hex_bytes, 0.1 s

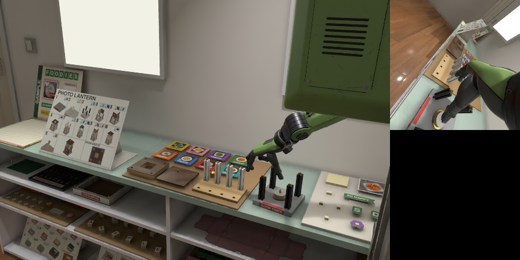R 242 556 1084, 12 98 16, -83 1 55, 96, tips 15 -11 123, 22 104 125, 5 97 126, -10 40 66. Base. Camera 685, 0 35 94, 100 -1 0

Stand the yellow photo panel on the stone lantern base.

800800800800800800000800800800800800800800800800800800800800800800
